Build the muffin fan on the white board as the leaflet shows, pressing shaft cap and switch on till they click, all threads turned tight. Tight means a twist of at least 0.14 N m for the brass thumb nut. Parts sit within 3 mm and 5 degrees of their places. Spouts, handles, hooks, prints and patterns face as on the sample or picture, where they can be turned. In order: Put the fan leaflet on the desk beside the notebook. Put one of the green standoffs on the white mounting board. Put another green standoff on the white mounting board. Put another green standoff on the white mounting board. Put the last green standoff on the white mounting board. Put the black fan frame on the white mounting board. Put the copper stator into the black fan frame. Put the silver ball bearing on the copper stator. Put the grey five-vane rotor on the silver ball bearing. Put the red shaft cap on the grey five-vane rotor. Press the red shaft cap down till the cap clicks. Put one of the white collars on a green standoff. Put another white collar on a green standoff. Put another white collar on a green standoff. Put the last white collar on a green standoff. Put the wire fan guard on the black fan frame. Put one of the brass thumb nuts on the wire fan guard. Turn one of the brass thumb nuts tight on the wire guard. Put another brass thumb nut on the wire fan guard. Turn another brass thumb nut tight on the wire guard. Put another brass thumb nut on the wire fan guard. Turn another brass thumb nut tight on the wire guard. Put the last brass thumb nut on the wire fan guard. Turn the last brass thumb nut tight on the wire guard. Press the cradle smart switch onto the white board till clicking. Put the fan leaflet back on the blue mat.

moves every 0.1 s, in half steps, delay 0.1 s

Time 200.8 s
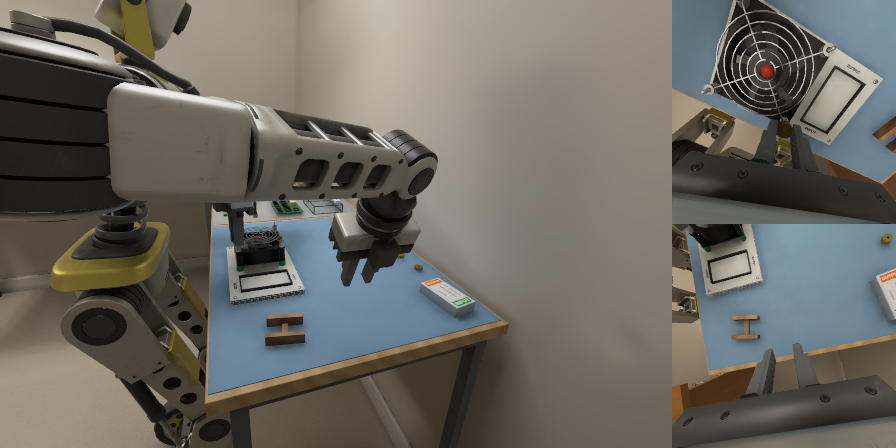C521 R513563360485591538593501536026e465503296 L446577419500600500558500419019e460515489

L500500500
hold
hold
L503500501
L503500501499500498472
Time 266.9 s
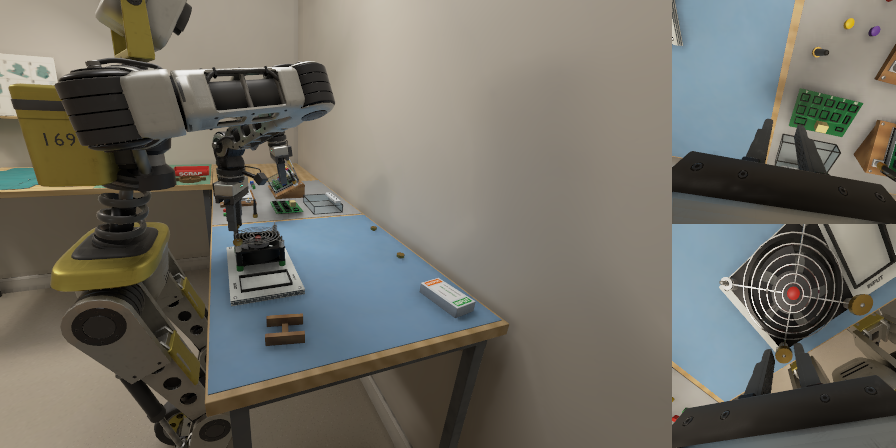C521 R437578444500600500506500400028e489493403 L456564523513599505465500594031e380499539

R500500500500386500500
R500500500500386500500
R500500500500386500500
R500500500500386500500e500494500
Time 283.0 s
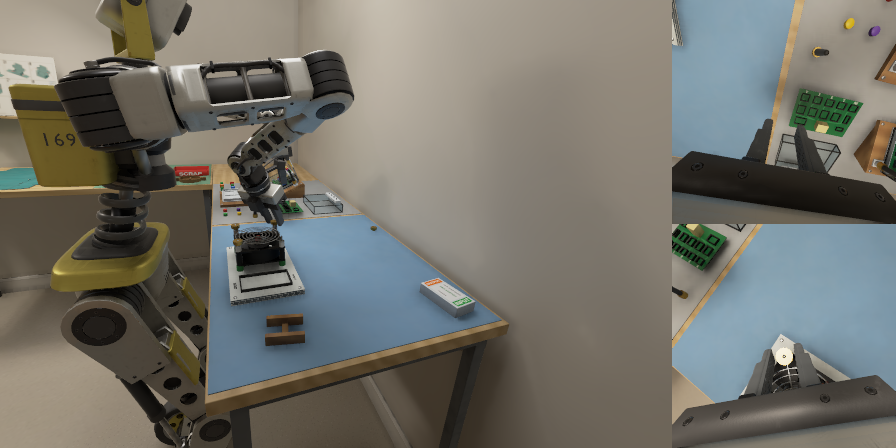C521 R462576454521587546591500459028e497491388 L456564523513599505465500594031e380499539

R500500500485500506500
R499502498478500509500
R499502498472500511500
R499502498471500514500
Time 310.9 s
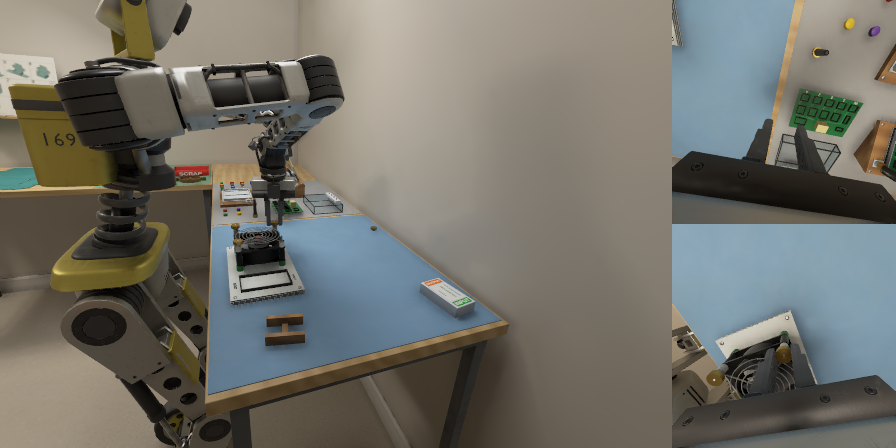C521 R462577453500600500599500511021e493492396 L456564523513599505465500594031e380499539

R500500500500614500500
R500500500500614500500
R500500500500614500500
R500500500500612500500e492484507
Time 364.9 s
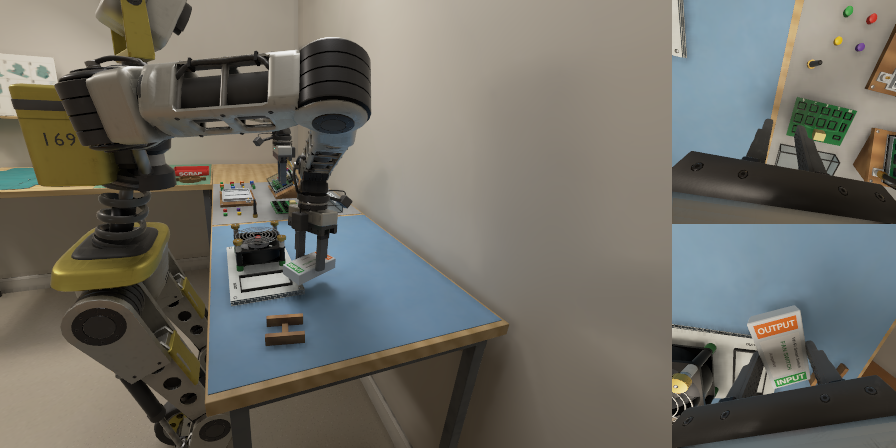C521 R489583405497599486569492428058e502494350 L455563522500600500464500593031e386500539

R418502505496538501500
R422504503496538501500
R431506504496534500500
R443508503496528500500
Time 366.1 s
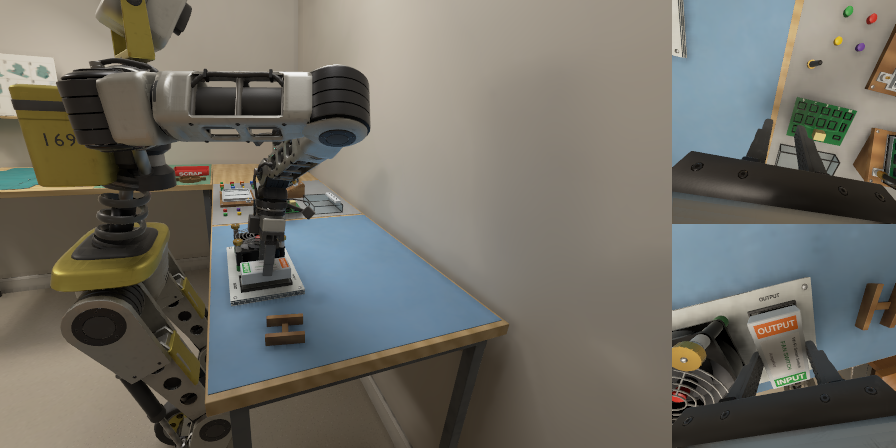C521 R465588407491598484537489408058e503499361 L455563522500600500464500593031e386500539

hold
R499506498
R497512499
R497516499
R500514500
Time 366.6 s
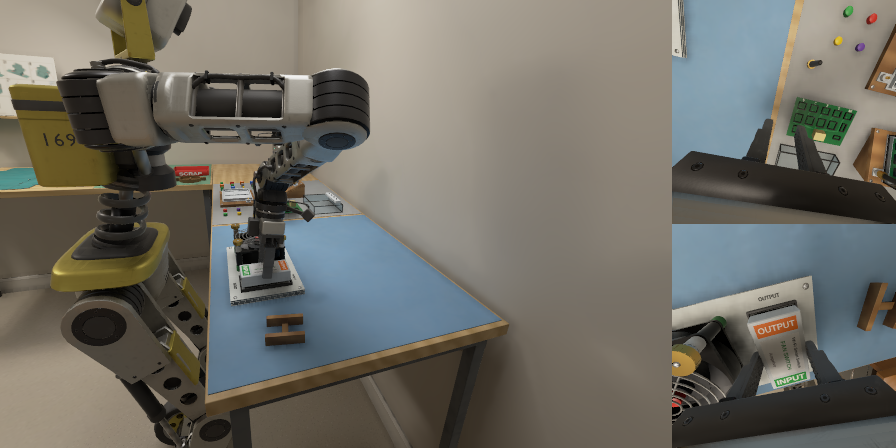C521 R465589407491598484537489408058e503500362 L455563522500600500464500593031e386500539

hold
hold
hold
R499508498
R499518498
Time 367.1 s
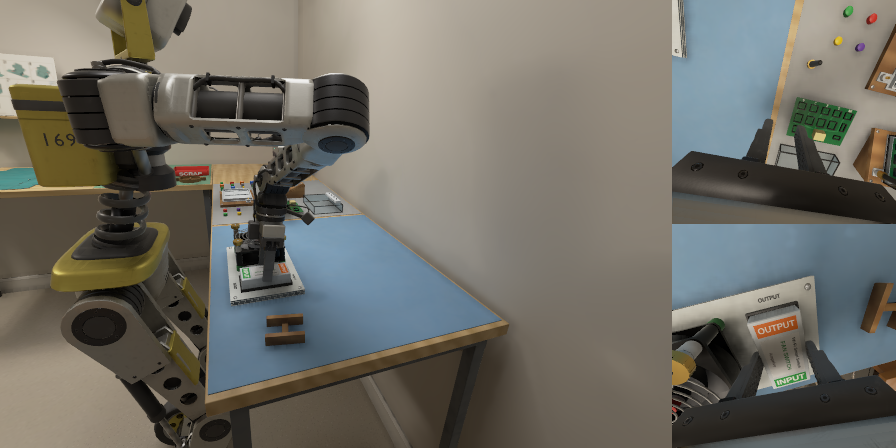C521 R465591407491598484537489408058e503501362 L455563522500600500464500593031e386500539

R499522498
R499528496
R499530496
hold
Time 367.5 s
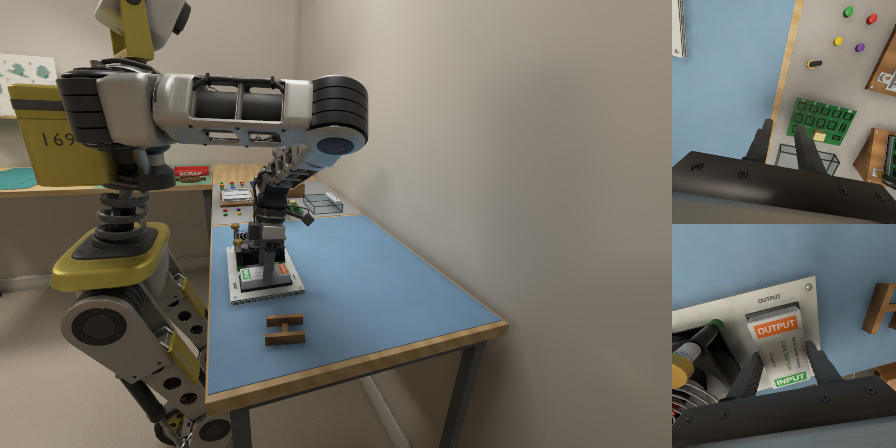C521 R465592407491598484537489408058e503502362 L455563522500600500464500593031e386500539

hold
R499514498
R499502498e499496507
R499498498
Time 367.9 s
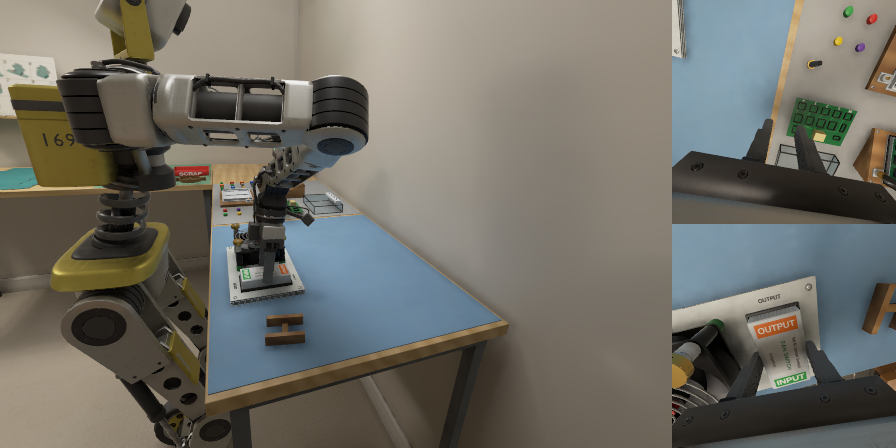C521 R465592407491598485537489408058e503502362 L455564522500600500464500593031e386500539

R500494500
hold
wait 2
R500498500
R499500498498500501510
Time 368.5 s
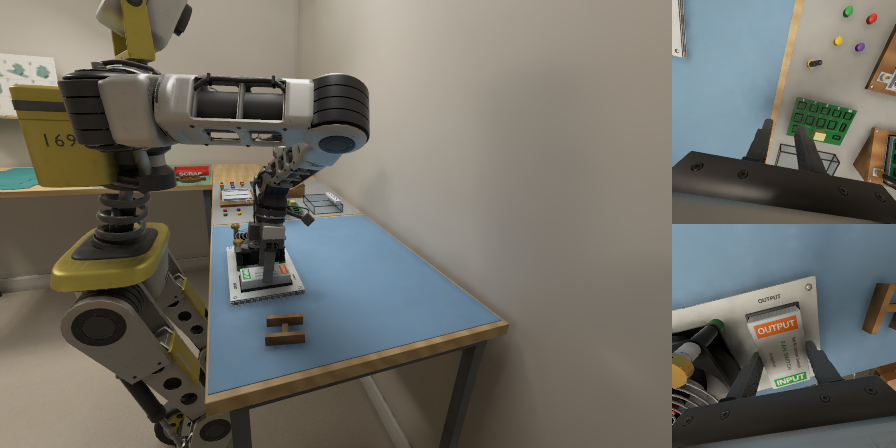C521 R465592407491598485537489408058e503501362 L455563522500600500464500593031e386500539

R499500498498500501509
hold
L500500500
R500498500
R500482500
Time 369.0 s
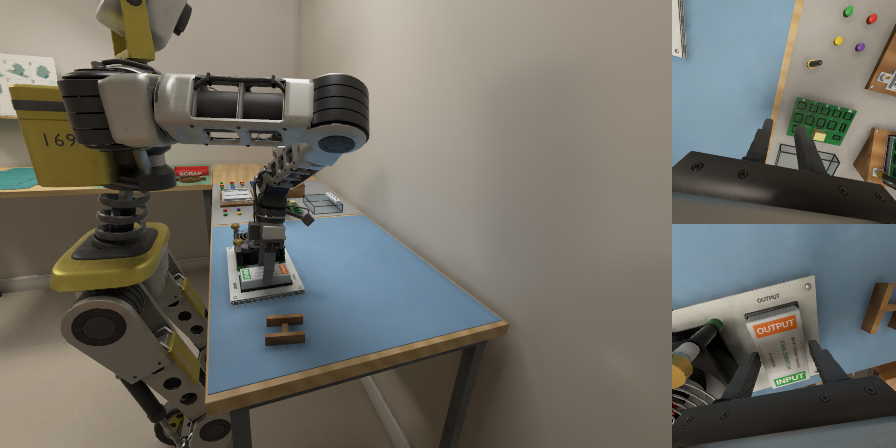C521 R465591407490598484537488408067e503501363 L455563522500600500464500593031e386500539

R500462500
R500448500499502498500
R503442497499506498500
R511426485496516495500
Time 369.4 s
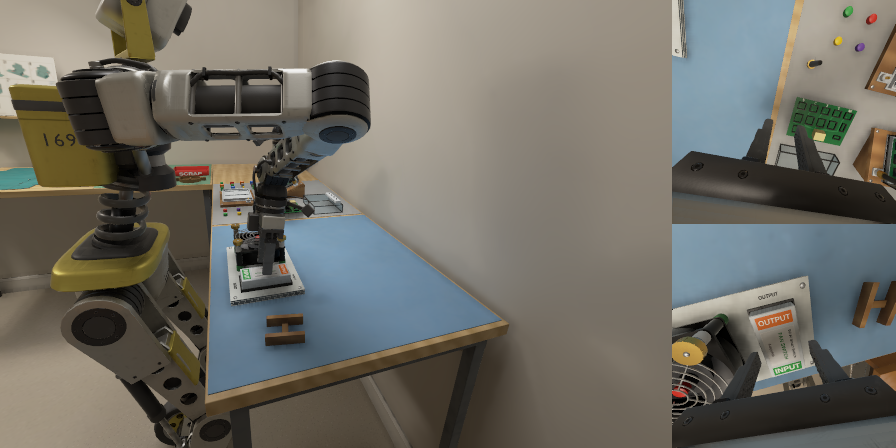C521 R465583407491598484536488407067e502495360 L455563522500600500464500593031e386500539

R521414472493524492477
R541420456491528488500e483438436
R558438440491530488500e477450416
R572462426491530488500
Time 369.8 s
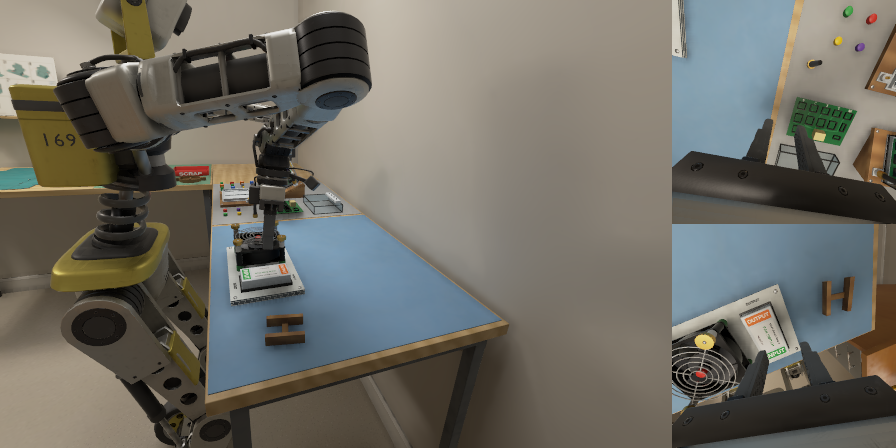C521 R470568401494598481521483404044e500486351 L455563522500600500464500593031e386500539

R578482421492528490500
R581494422494526490500
R581498422493524488500
R582498420493524488500
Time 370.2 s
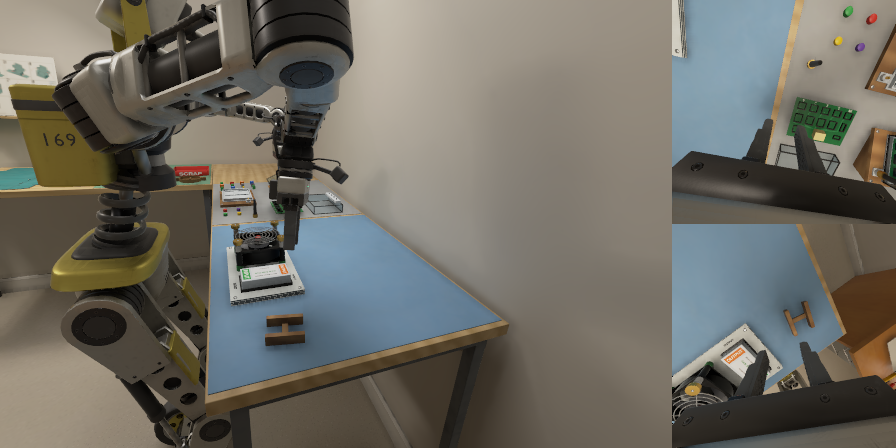C521 R487562383497597477496477403044e492484326 L455563522500600500464500593031e386500539

R582498420493524488500e466528430
R582498420495524487500
R582498420495524487500
R581496418495524487500
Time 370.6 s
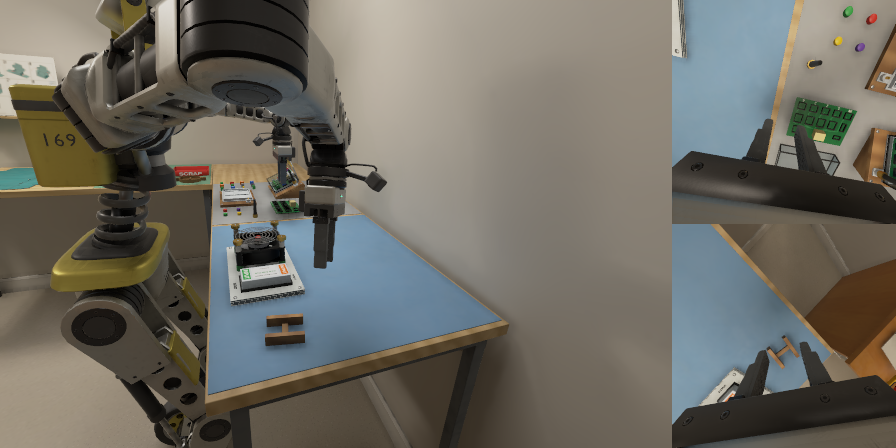C521 R504562366501596473477474406044e484489313 L455563522500600500464500593031e386500539

R577494418495524487500e473526464
R570492412494526485500
R561490405494526485500
R552486399494526485500
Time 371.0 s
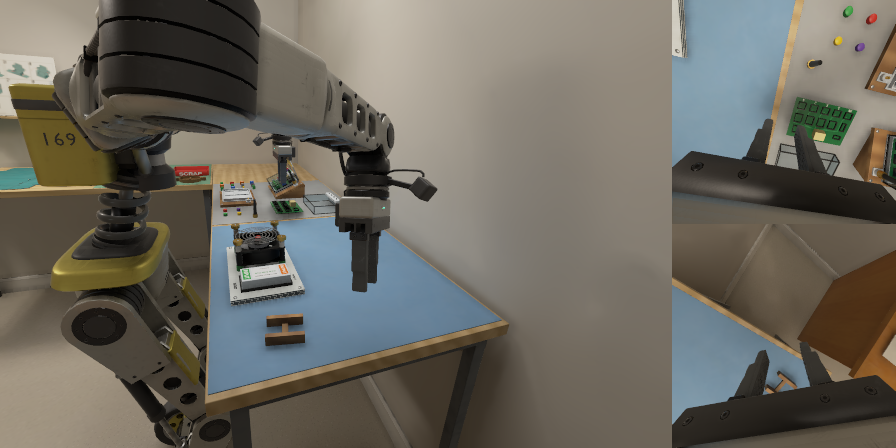C521 R518561350503595470460474412044e479493306 L455563522500600500464500593031e386500539

R543482397496526484500
R531480395496526484500
R522478392496526484500
R511476392496526484500
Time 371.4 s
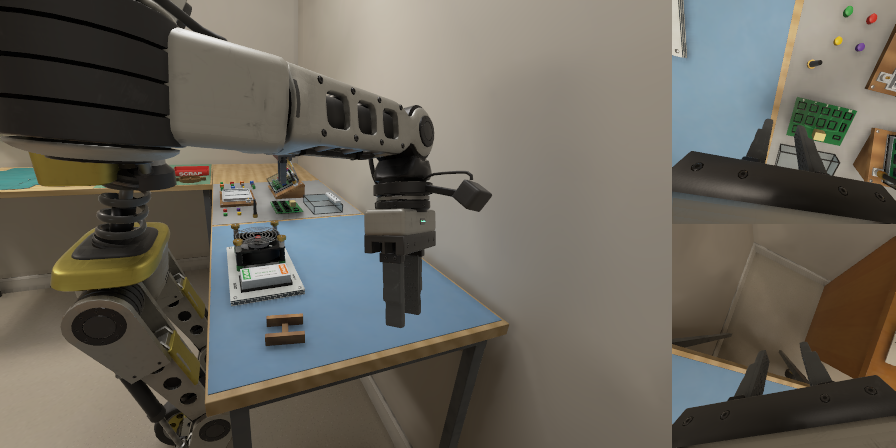C521 R527557327507594466441477423044e469497298 L455563522500600500464500593031e386500539

R502474392496524484500
R496474392496524484500
R491474392497524486500
R489472392497524486500e448536484
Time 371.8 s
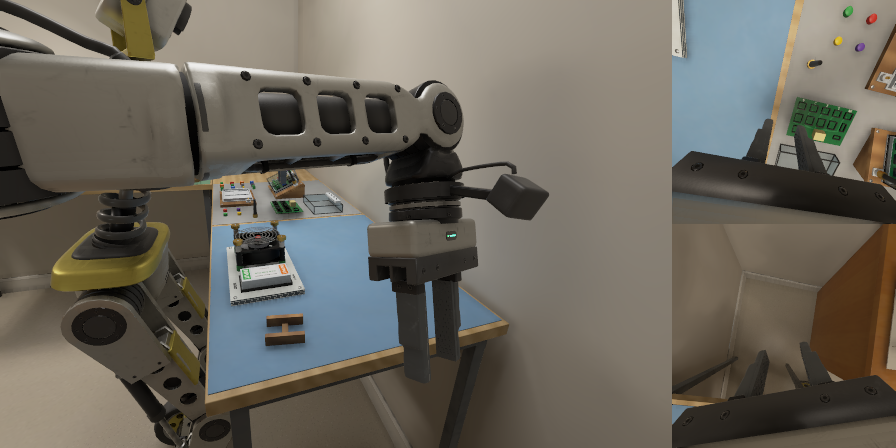C521 R527552304511592462425482436044e457503292 L455563522500600500464500593031e386500539

R487472393498522484500
R479474394498524484500
R469476396498524484500
R458476400498524484500
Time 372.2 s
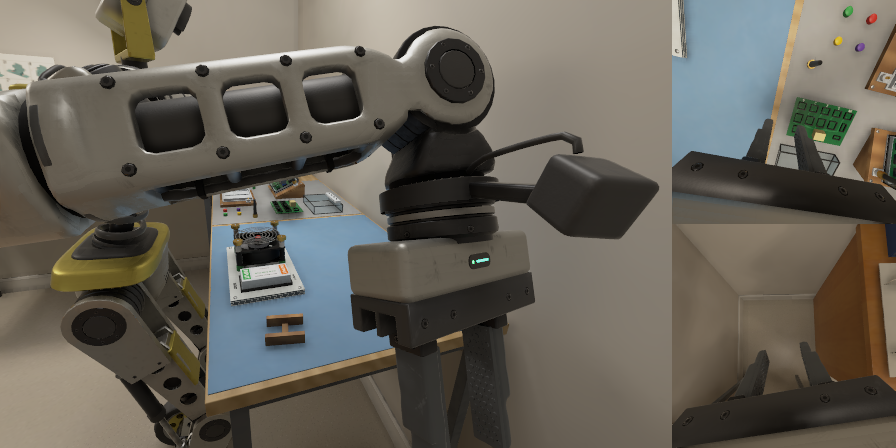C521 R524546281514590459414491450044e447511289 L455563522500600500464500593031e386500539

R447478405497522486500
R431482413493514499500e454534499
R419484420490506513500e456518498
R411488432491502521500e448494495
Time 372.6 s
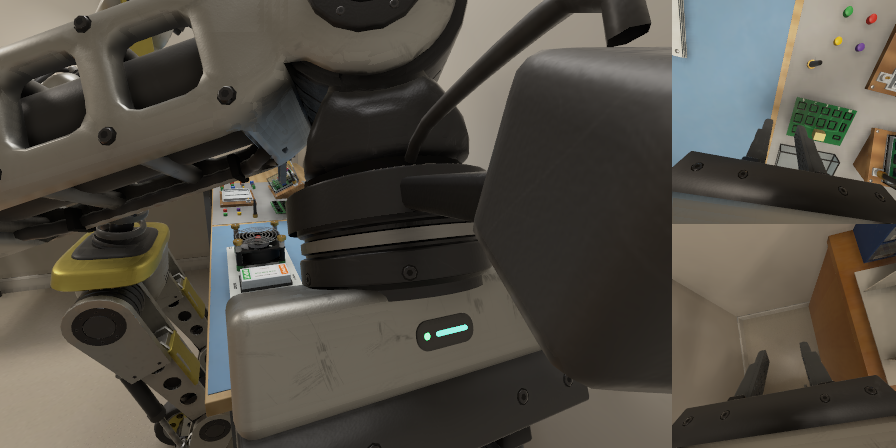C521 R510541259514588454407495464044e434519288 L455563522500600500464500593031e386500539

R401492440492500523500e432474493
R396494451491500521500e419468496
R394494456490500519500e418462500
R393494459492500518500e421464506
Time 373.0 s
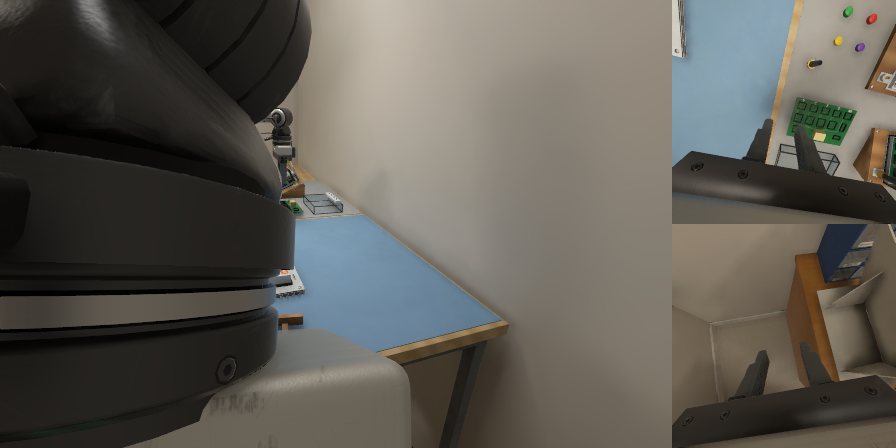C521 R488539247500586448409479465044e418512287 L455563522500600500464500593031e386500539

R393494459492500518500
R394494461492500518500
R392496461492500518500e435492520
R391496459493500520500e436494523
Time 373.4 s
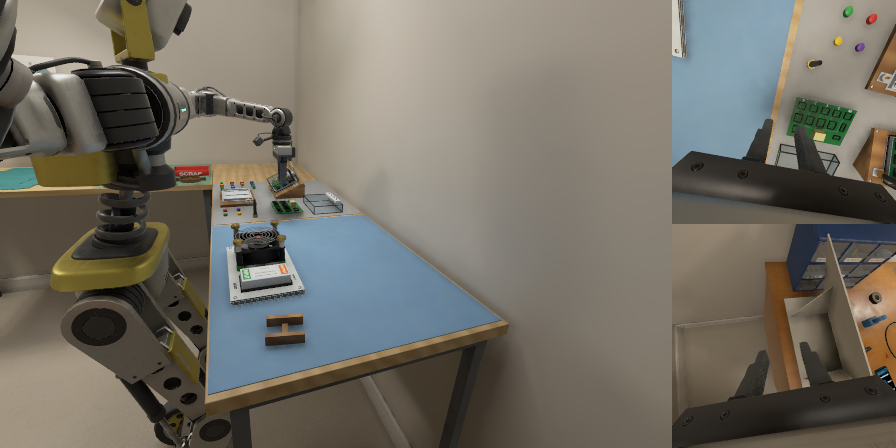C521 R465538239489582443413465467044e402508291 L455563522500600500464500593031e386500539

R396496460494500517500e442488523
R409496467495502515500e452488521
R429496474494502513500e462496519
R455498484497500508500e477494511
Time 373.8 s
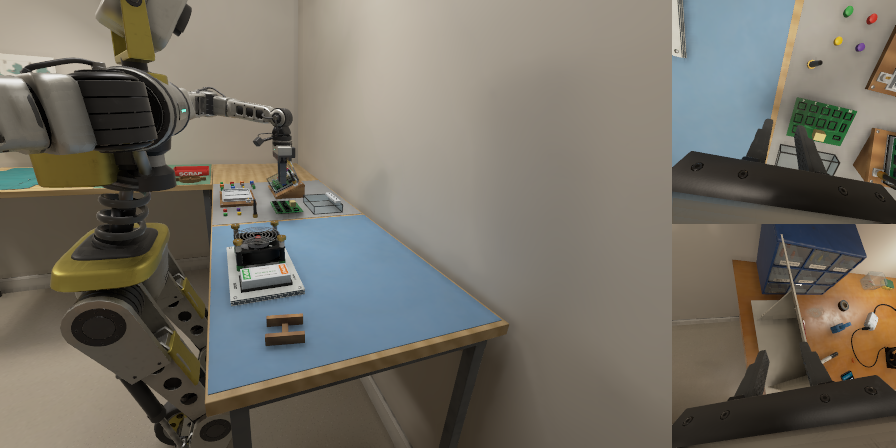C521 R446537232480578441417454468044e393507295 L455564522500600500464500593031e386500539

R477502490500500504500 Le500502500
R490498497e498498501
R497498499 Le500492500
hold
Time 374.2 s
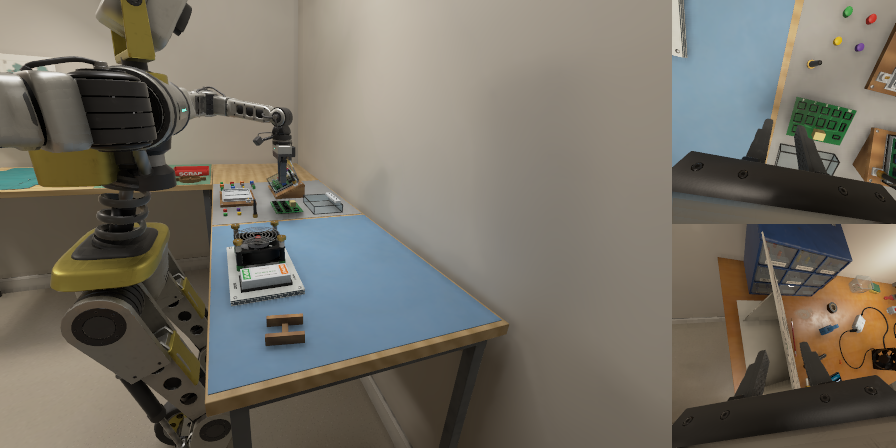C521 R440536229476576440419450469044e390505297 L455563522500600500464500593031e386500539

hold
hold
hold
R496514489
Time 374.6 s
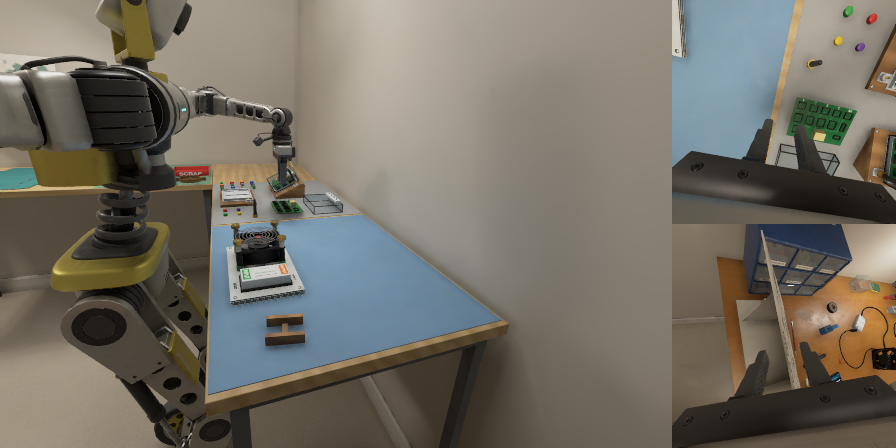C521 R439537229476576440419450469044e390505297 L455563522500600500464500593031e386500539

R491528478
R487542467e504518499
R487548462e506522498
R489542468e507516497
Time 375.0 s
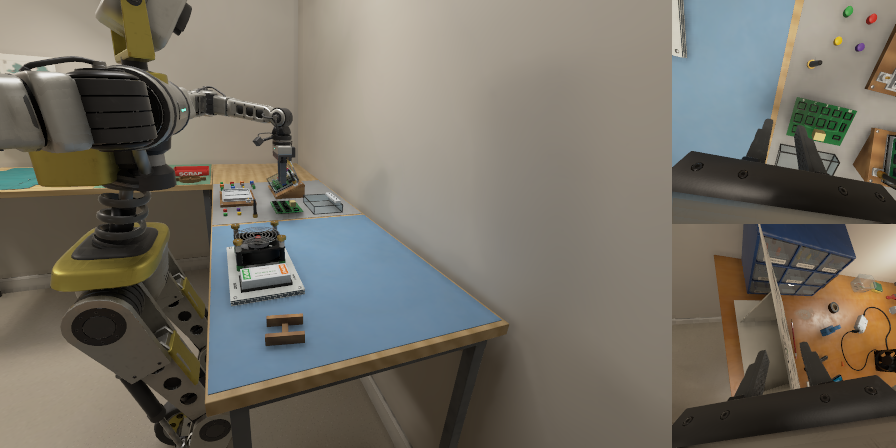C521 R438542225476576440419450469044e390507297 L455563522500600500464500593031e386500539

R493528477e506510498
R496514489
hold
hold
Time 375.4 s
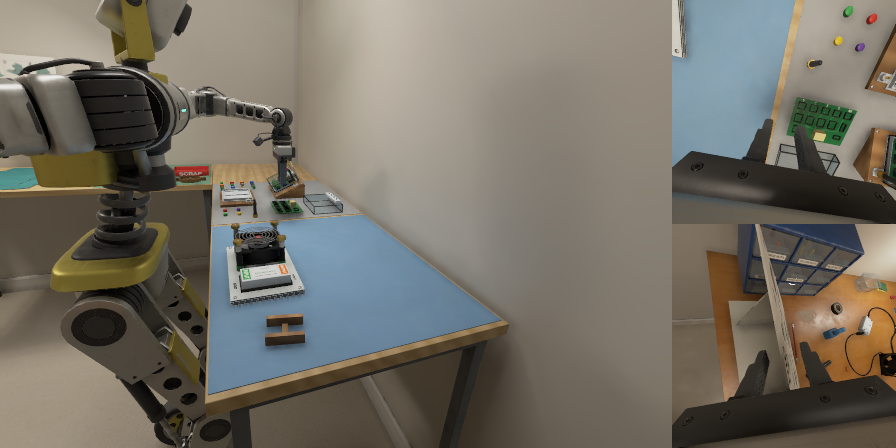C521 R436549220476576440419450469044e391510296 L455563522500600500464500593031e386500539

R500500500498500501460
R500500500498500501460
R500500500500500500462
hold
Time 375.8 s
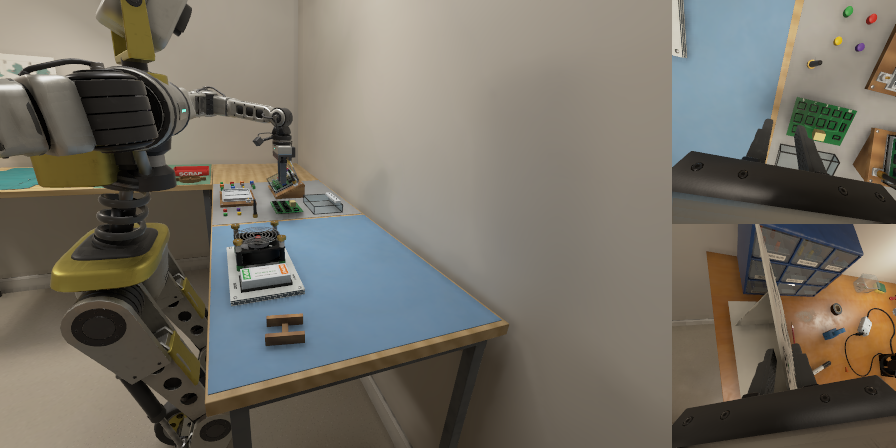C521 R436549220476576439419450470002e391510296 L455563522500600500464500593031e386500539

hold
hold
R503480501
R505460502
R523442508499500498500
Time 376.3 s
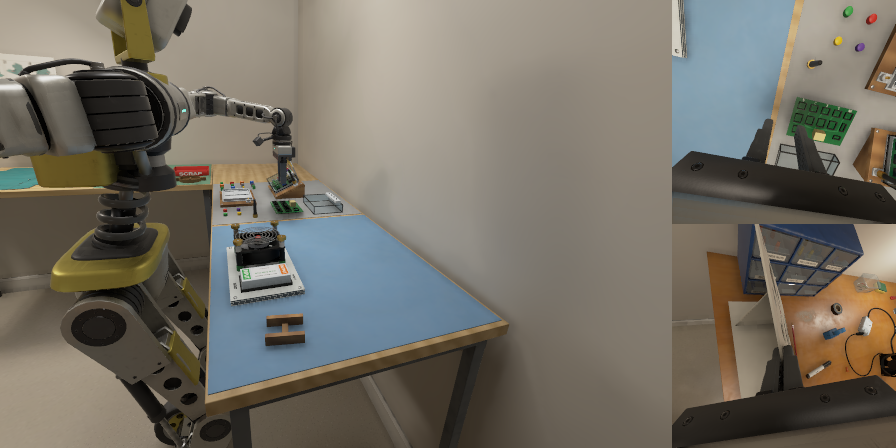C521 R436546220476576440419451469003e391508296 L455563522500600500464500593031e386500539

R546440518500500496500e526484485
R576456528501500491500e543492479
R598478536502502488500e553500477
R608488539503502486500e561500476
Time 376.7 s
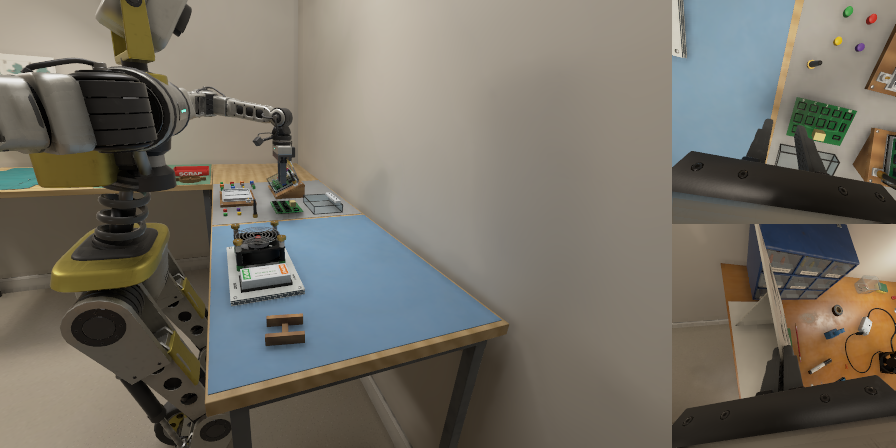C521 R445537224479578441417454469003e396506293 L455563522500600500464500593031e386500539

R608490539503502486500e567502478 Le500500500
R606488539503502486500e570502481
R606488539503500486500e573500484
R607490541504500488500e575498487
